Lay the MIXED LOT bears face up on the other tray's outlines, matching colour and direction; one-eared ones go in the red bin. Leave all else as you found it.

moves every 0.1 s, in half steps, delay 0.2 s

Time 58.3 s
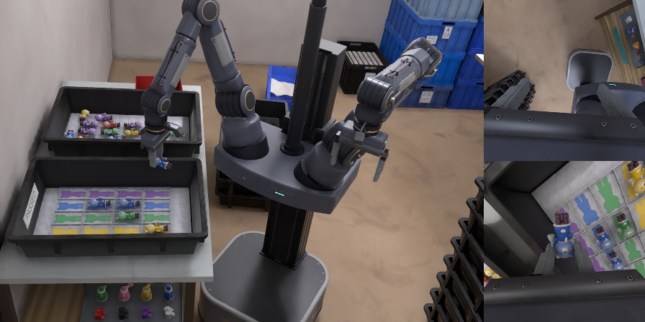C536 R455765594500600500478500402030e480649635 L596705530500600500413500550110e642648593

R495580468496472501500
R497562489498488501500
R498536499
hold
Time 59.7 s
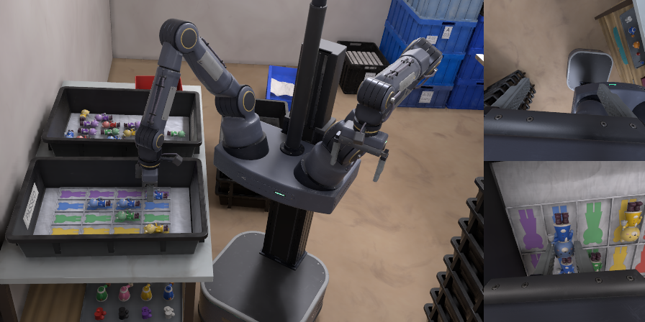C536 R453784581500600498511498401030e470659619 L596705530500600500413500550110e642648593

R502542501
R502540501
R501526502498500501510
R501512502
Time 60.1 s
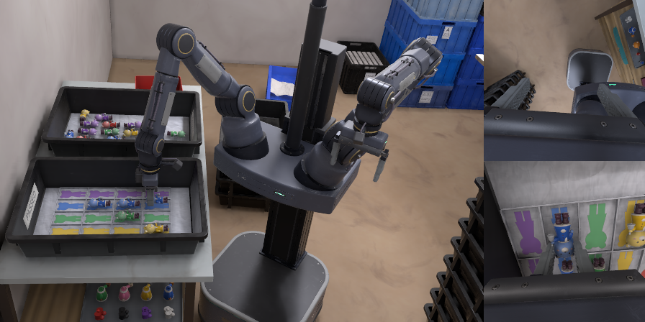C536 R453791581500600499511499401030e468662615 L596705530500600500413500550110e642648593

hold
hold
R500496500
R501482502
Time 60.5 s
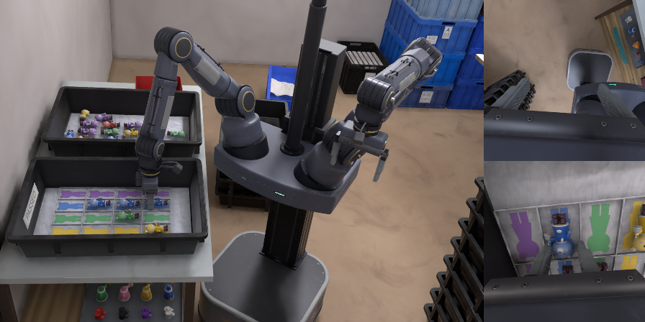C536 R453793582500600498511498401040e467663614 L596705530500600500413500550110e642648593

R501464502
R499438504500504500500
R497416511500514500489e539452553
R489404533500540500500
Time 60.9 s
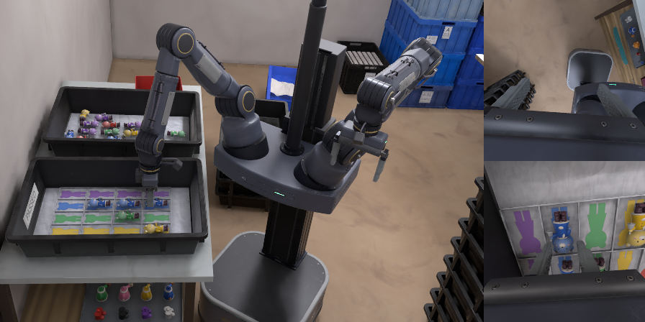C536 R453785582500600498510498401040e470659619 L596705530500600500413500550110e642648593

R480408552498566499500
R471426569497584497500
R468450579497590497500
R465468584499592496500
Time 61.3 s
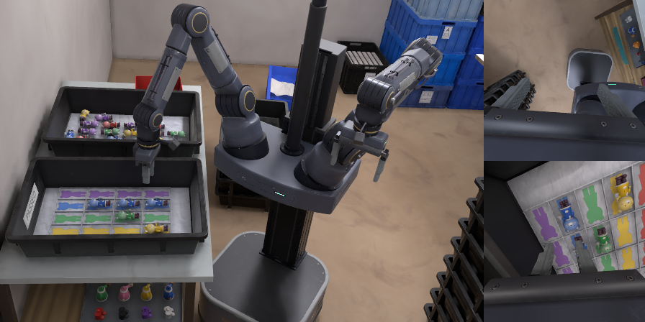C536 R449767591500600496468496405029e479649635 L596705530500600500413500550110e642648593

R464480588496592495500
R465490590496592495500
R463494593498594494500
R463498591498592492500
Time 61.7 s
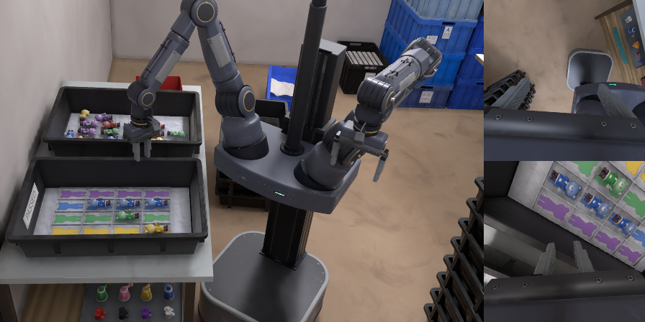C536 R441762609500600493416496447029e483646646 L596705530500600500413500550110e642648593

R463498591498590492500
R461500593498592492500
R461502591498592492500
R463506591498592492500
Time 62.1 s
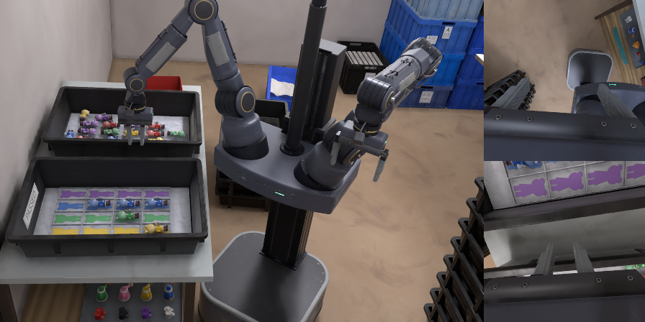C536 R433762628501600491401502511029e484646650 L596705530500600500413500550110e642648593

R463508591498592492500
R464514588497590490500
R464520588497588490500e450524473
R465530586499590490500e437534473
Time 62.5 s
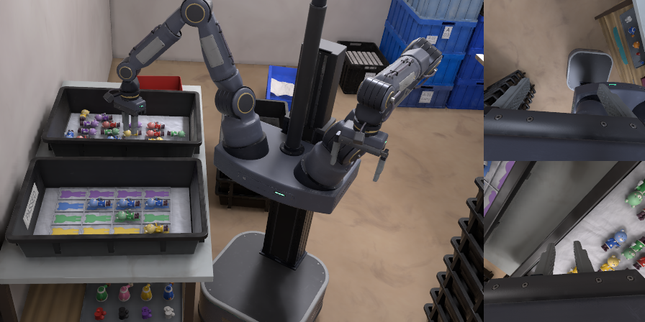C536 R425764648500599488430509571029e478649648 L596705530500600500413500550110e642648593

R465540584499588490500e429546480
R471558571497570490500
R479566554498548494500
R489560533499526498500
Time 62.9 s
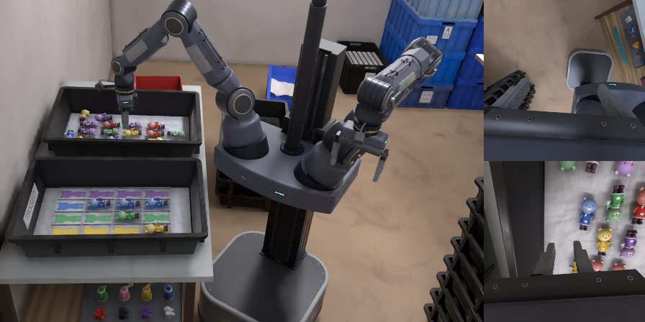C536 R418773665501599486485514598029e464658644 L596705530500600500413500550110e642648593

R496542514500510500500
R501520502
hold
hold
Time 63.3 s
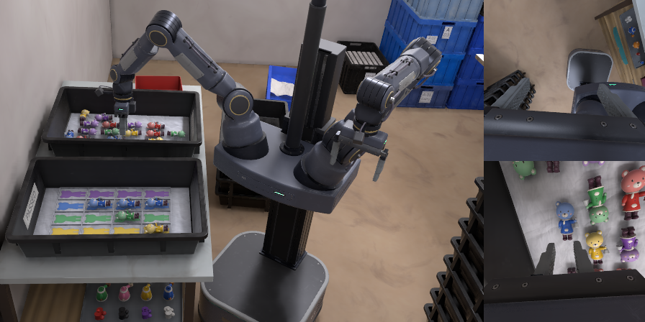C536 R416783669500599486497514599029e456666645 L595705530500600500413500550110e642648593

hold
hold
hold
R502496499
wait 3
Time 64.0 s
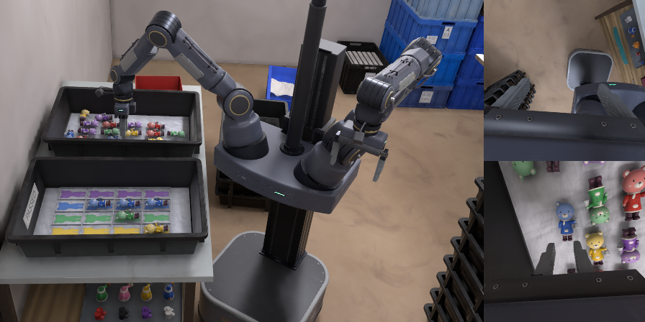C536 R416782669500599486497514599029e456665645 L595705530500600500413500550110e642648593

R501522502
R501546502
R501552502
R500538500500500500483
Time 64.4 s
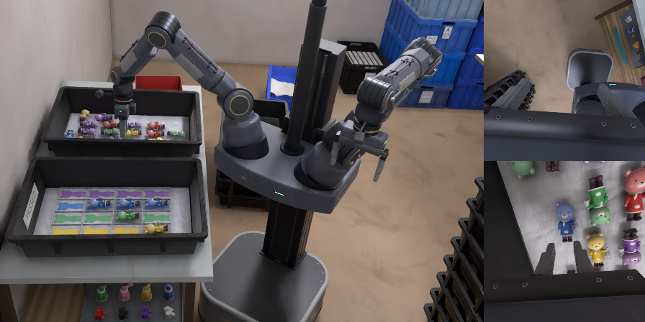C536 R416787669500599486497514599029e453668645 L596705530500600500413500550110e642648593

R502520499
hold
hold
hold
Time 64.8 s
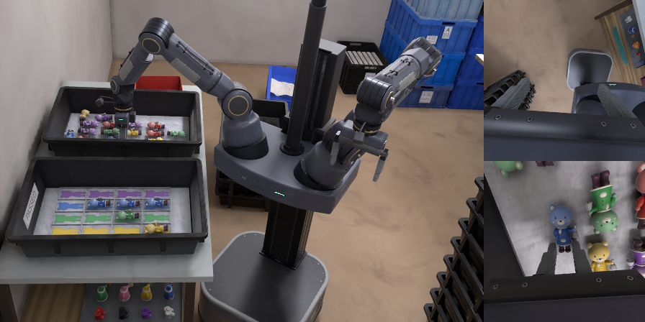C536 R416792669501599486497514599018e450672645 L595705530500600500413500550110e642648593

hold
R502496501500500500492
R501480502
R501458502
R503426510500504500500
R505402524502514499500
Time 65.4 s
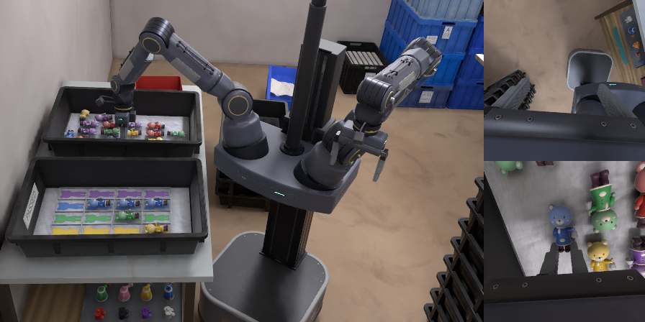C536 R416790669501599486497514599018e453669645 L595705530500600500413500550110e642648593

R507398556502534499500e547454504
R508410589504554499500
R511430618504566499500
R513454632504568499500
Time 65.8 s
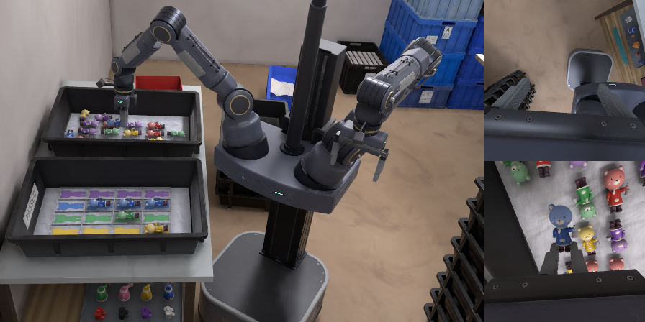C536 R417771677498599487514513598018e462660647 L596705530500600500413500550110e642648593

R515474640502570499500
R515488640502570499500
R513496640501570502500
R514502642501570504500
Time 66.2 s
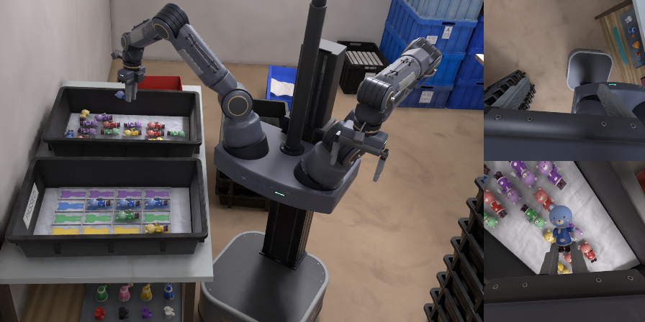C536 R419762705494599491560511579018e457665655 L596705530500600500413500550110e642648593

R516508642501570504500
R514514636499566504500e472574580
R514524628499556504500e480578586
R512534609499540504500e493572580
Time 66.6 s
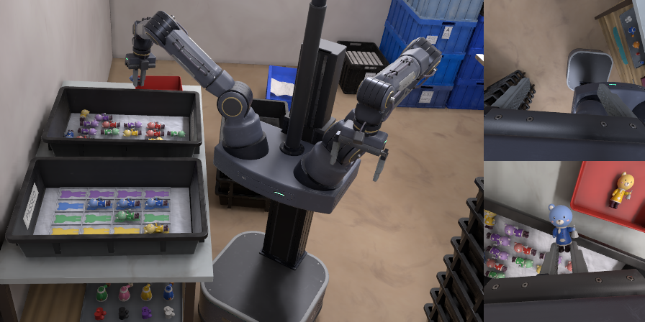C536 R422763735489599496591512539018e450679670 L596705530500600500413500550110e642648593

R509536570501522502500
R505534536501508502500
R499520511
R500506500
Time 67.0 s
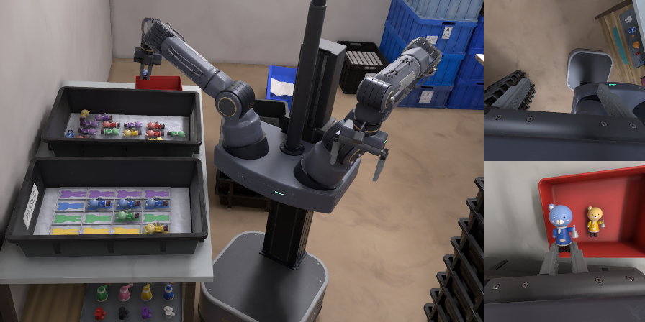C536 R424770754487599497598513515018e449691683 L596705531500600500413500550110e642648593

hold
R501498498500500500500
hold
R502502499
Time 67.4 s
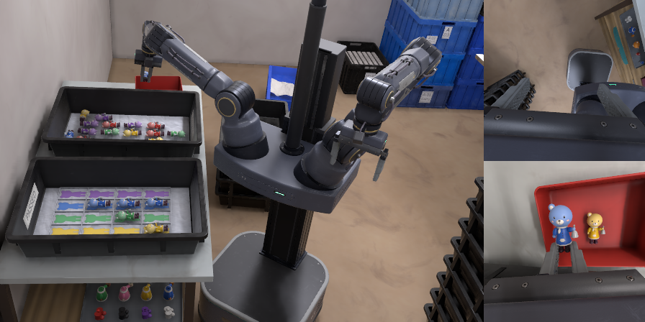C536 R424772755486599498598514515018e449692683 L595705531500600500413500550110e642648593

R502520499500498500500
R503540497500496500500
R503560497500496500500
R503568497500496500500
R501566498
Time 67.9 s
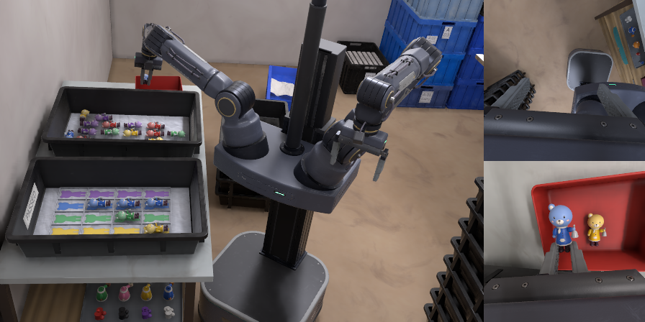C536 R424778755486599497598514517018e448695685 L595705531500600500413500550110e642648593

R501552498
R501536498
R502522499502498501511
R502510499
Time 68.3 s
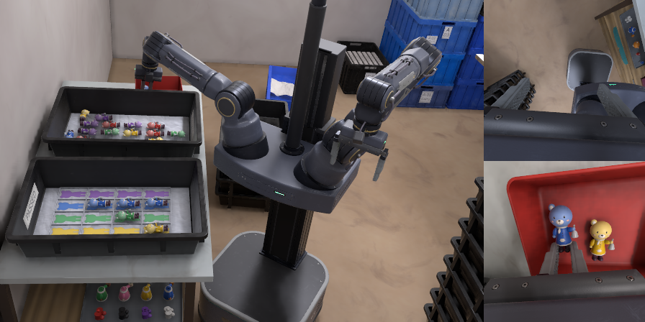C536 R424791754487599497597514518018e447702686 L595705531500600500413500550110e642648593

R501502498500500500500
hold
hold
hold
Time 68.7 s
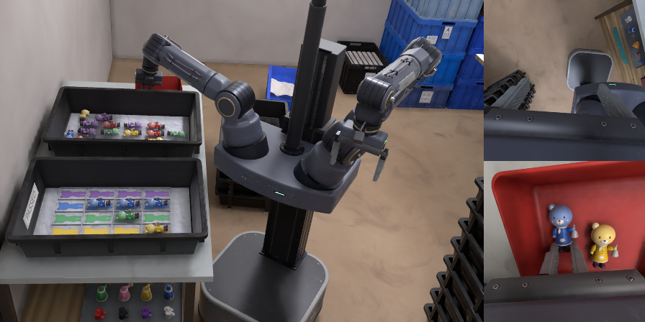C536 R424793754486599497597514519023e447702687 L596705531500600500413500550110e642648593

R502496499
R502482499
R502464499e500486492
R499436498
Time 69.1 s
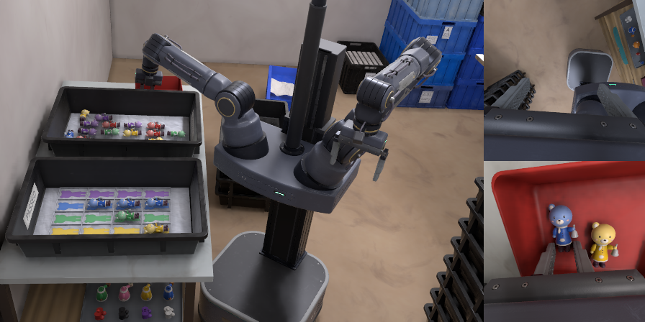C536 R424792754486599497597514519029e447701686 L595705531500600500413500550110e642648593

R500410494
R501390483501498498500
R501388468500498494500
R497410442500498494500
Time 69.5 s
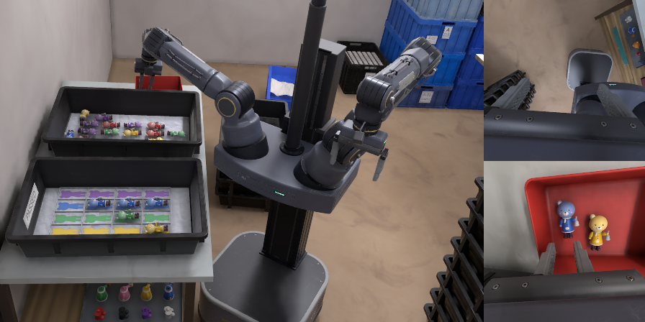C536 R424775753487599498597513519029e448692682 L596705531500600500413500550110e642648593

R496446420500498494500e500444425
R493474394502498493500
R491492380502496493540
R491502373502496493540
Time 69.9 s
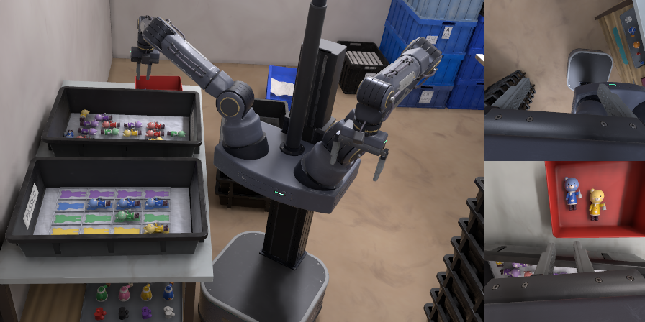C536 R423762737491600499597509521029e449679667 L595705531500600500413500550110e642648593

R493510373502498491540
R492530377500498492540e509478420
R494550389500496492529e498498432
R496568418e485516452
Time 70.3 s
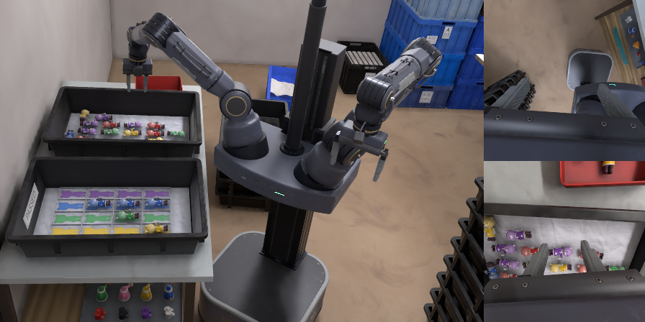C536 R421765710497600500597503523066e453670648 L596705530500600500413500550110e642648593

R496576447501498496500
R498566473
R501546489
R504522499
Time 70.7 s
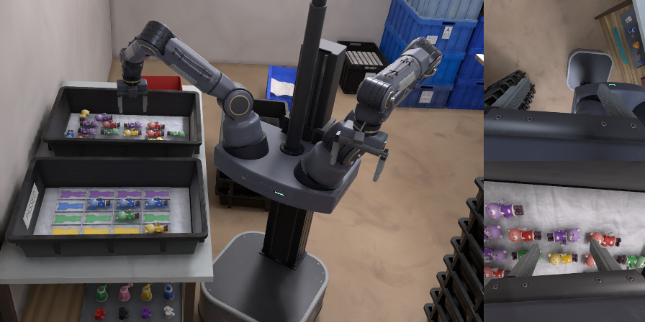C536 R420779697500600500597500524081e449675641 L595705530500600500413500550110e642648593

hold
hold
hold
R501520502
R499542504
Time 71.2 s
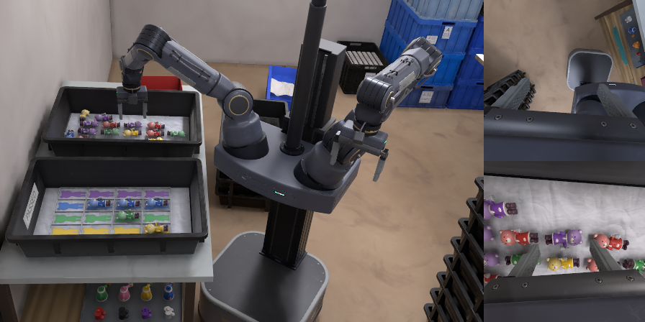C536 R420782697500600500597500524081e447676642 L595705530500600500413500550110e642648593

R501548504
R501538502500500500484
R502522499
hold
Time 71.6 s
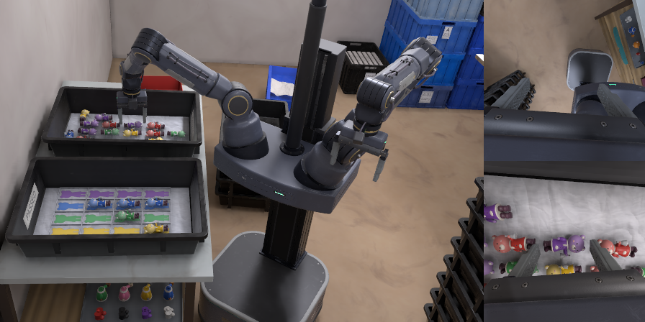C536 R420790698500600500597500524081e444682644 L595705530500600500413500550110e642648593

hold
R502496499
R502480499
R502458499501500502492
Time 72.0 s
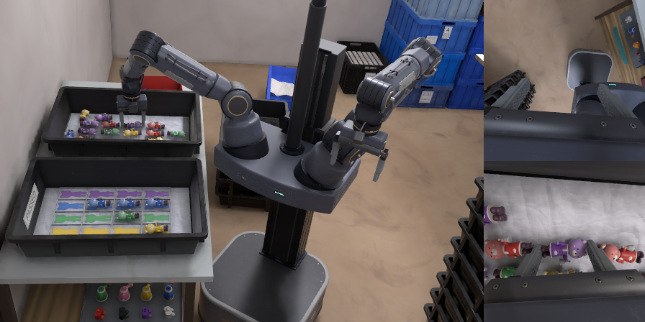C536 R420792698500600500597500524070e444682644 L595705530500600500413500550110e642648593

R503428495501494502500
R504402484500484500500
R508392458499460498500e564422470
R512394429499436498500e584412468
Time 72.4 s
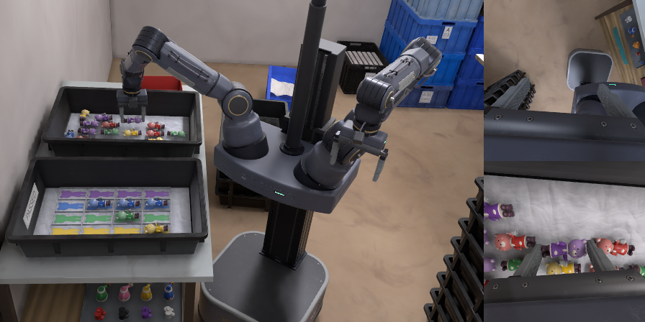C536 R420781697499600500596500527070e450672642 L595705530500600500413500550110e642648593

R515412404500416500500e599412476
R516434388500404500500e601420490
R517454376499400498500e595436503
R517468371499400498500e583450512
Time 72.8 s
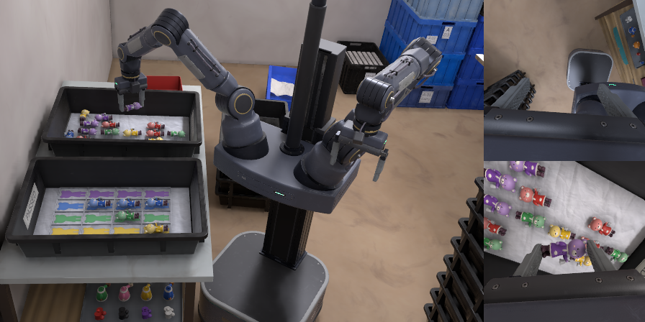C536 R422762681499600500572500569070e470654637 L596705530500600500413500550110e642648593

R519482371499402498500e565466516
R518488367498400501500e551476516
R518494367498402501500
R518496365500398500500
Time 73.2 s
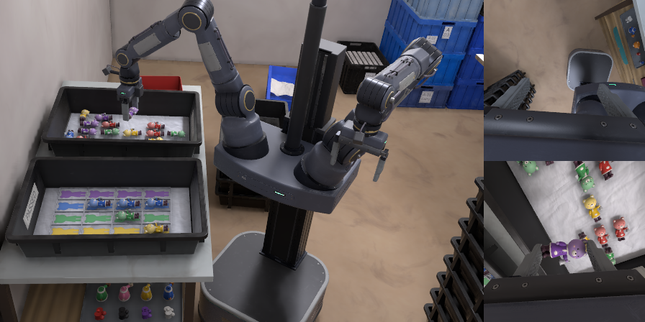C536 R426756654500600501508499600070e485646640 L596705530500600500413500550110e642648593

R518498367500400500500
R518500367499400498500
R519508369498402499500
R518520373498402501500
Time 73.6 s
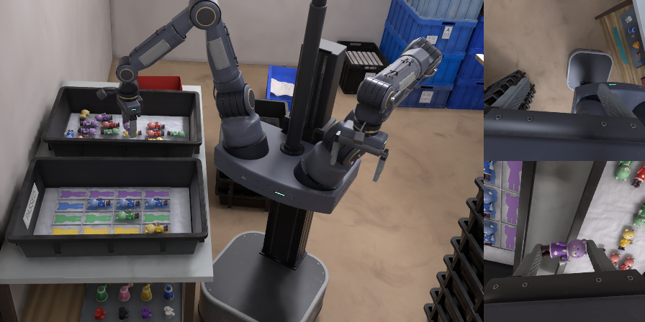C536 R429755626500600501438499579070e487645637 L596705530500600500413500550110e642648593

R516550393498404501500
R513582412500408500500
R508600443498430499500e450548425
R505604469498454499500e450550438
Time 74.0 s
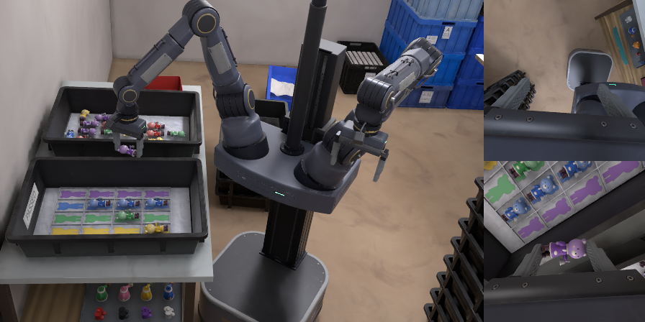C536 R433763601500600501402500519070e481650624 L596705530500600500413500550110e642648593

R501584489498476501500e456542459
R500552500
R501524502
hold
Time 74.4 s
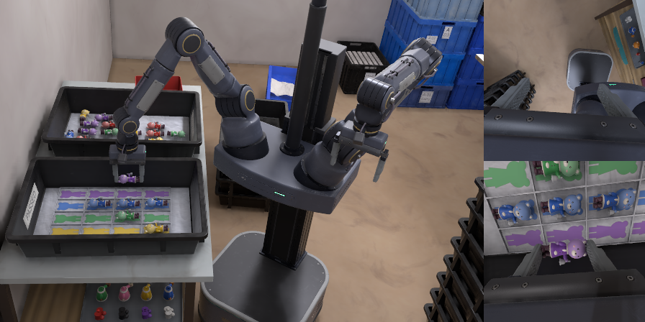C536 R434782594500600500401500488070e472659614 L595705530500600500413500550110e642648593

R501500502500500500500
hold
R501502502
R501520504
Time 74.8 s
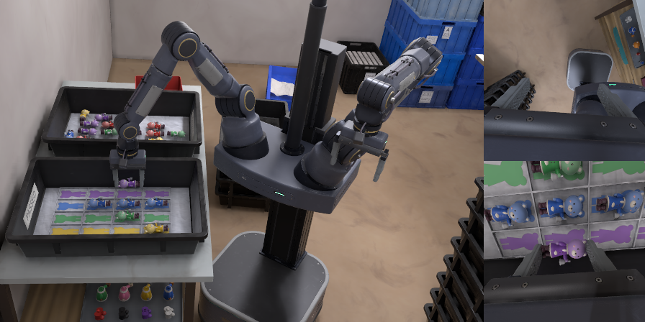C536 R434784594500600500401500488070e472660613 L596705530500600500413500550110e642648593

R501540504
R501542502
R500528500500500500511
R501512502
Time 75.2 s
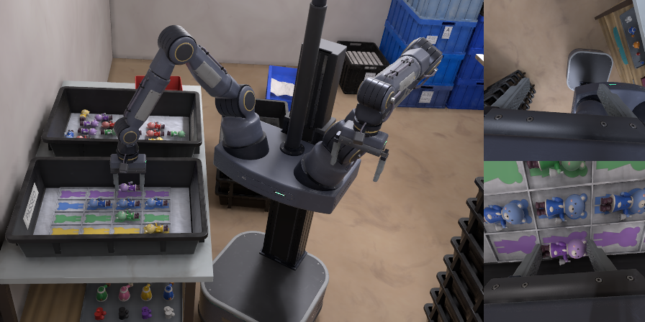C536 R434791594500600500401500488070e468664611 L596705530500600500413500550110e642648593

hold
hold
hold
hold
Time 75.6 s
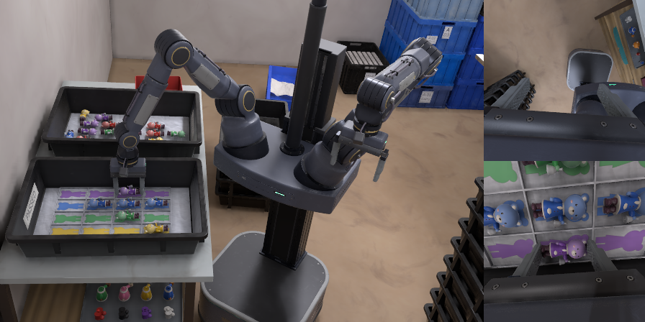C536 R434792594500600500401500488081e467665610 L596705530500600500413500550110e642648593

R501496502
R501482502
R501462502
R501434502
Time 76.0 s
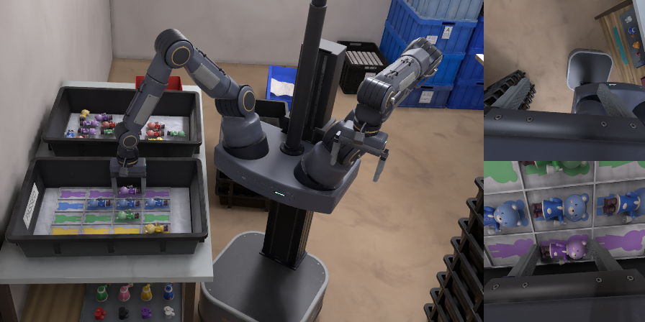C536 R433791594500600500401500488081e468664611 L596705530500600500413500550110e642648593

R502410508
R504392520
R505388536501502502500
R507416563
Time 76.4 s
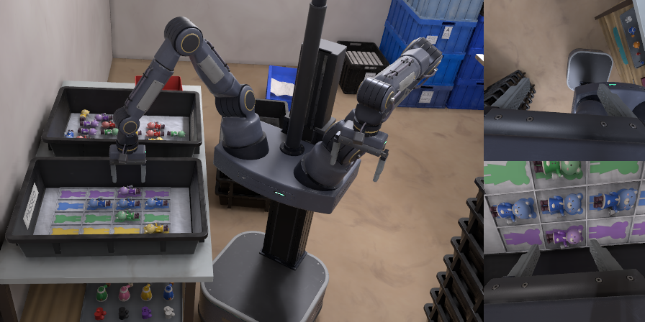C536 R434774596500600500401500488081e476654620 L596705530500600500413500550110e642648593

R508452588500504500500
R509482612
R511494624500504500500
R511498633502504499500
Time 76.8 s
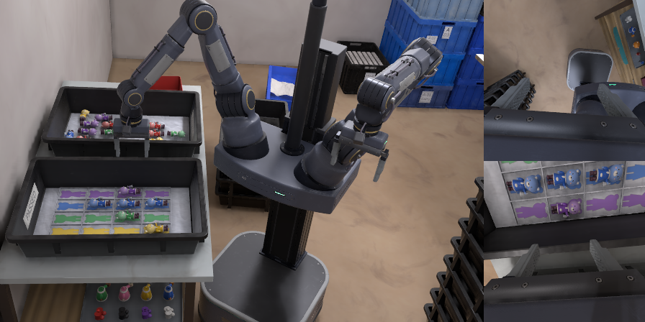C536 R435762613500600500400500491081e484647638 L596705530500600500413500550110e642648593

R512500634502504499500
R511500633
R512500630500504500500
R513502632
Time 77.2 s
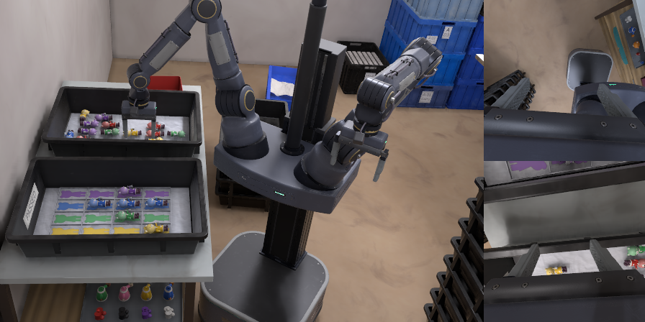C536 R437762641500600500400500493081e488645653 L596705530500600500413500550110e642648593

R513506632500504500500
R510512629502504499500
R510520631502504499500
R511532626
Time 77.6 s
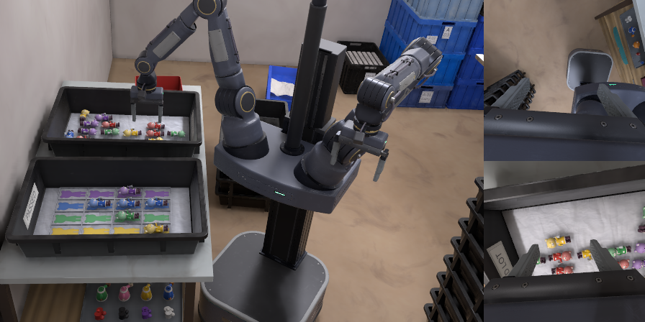C536 R440763668500600499400500496081e489645657 L596705530500600500413500550110e642648593

R509542619500502500500
R507558598
R506570575e410562513
R507562544e436552515
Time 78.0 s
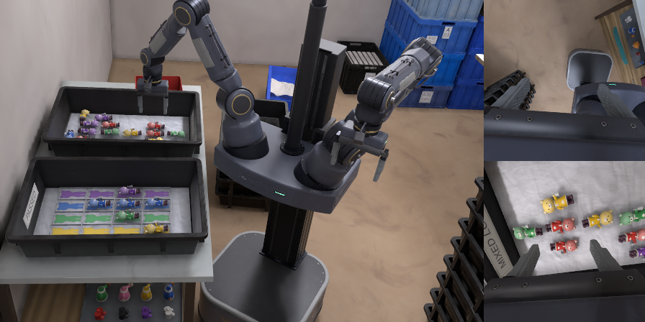C536 R441772693500600499400500498081e471653653 L596705530500600500413500550110e642648593

R504546520502502501500
R502524506
hold
hold
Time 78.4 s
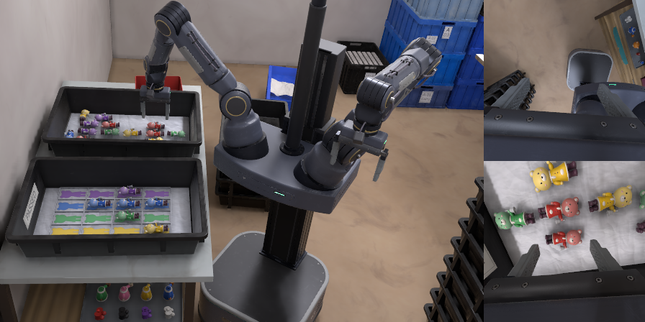C536 R442782699500600500400500499081e461662655 L595705530500600500413500550110e642648593

hold
R502522499500498500500
R503544497
R502548499e480524529
R502536499498500501484e489516533
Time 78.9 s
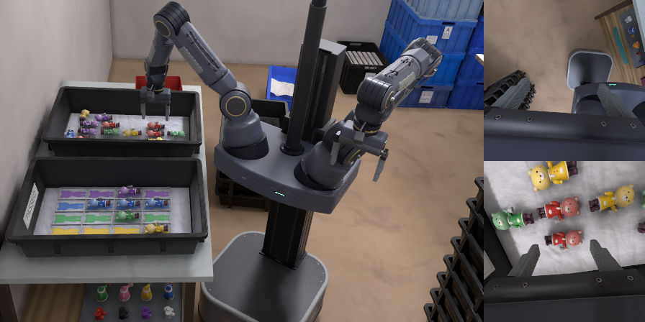C536 R442786699500600500400500498081e458664657 L596705530500600500413500550110e642648593

R502520499e496510520
hold
R500498500
R501496502
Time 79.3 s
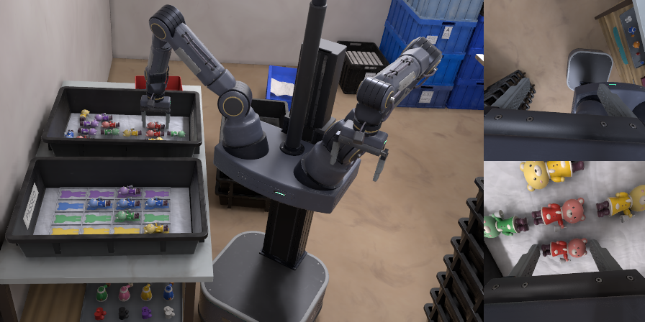C536 R442792698500600499400500498071e457667661 L596705530500600500413500550110e642648593

R501482502
R501462498500500500492
R502434487
R505414474
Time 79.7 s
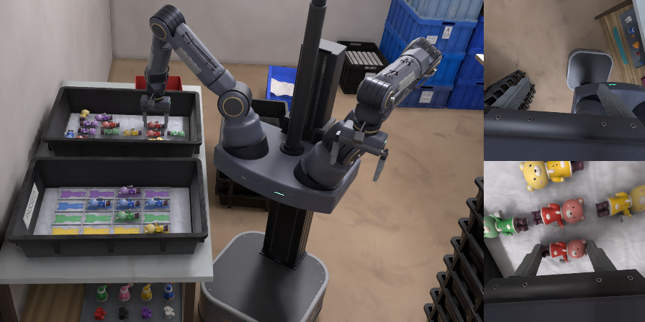C536 R442790699500600500400500498070e459664660 L595705530500600500413500550110e642648593

R510414443
R513422410500498500500
R516438388
R518454380498498499500
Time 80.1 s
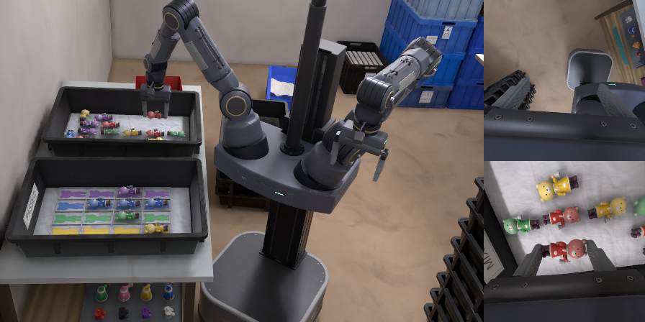C536 R443774690500600500400500498070e477650654 L596705530500600500413500550110e642648593

R519468371496498499500
R519476369498498499500
R518480367498498499500
R518484365498498499500
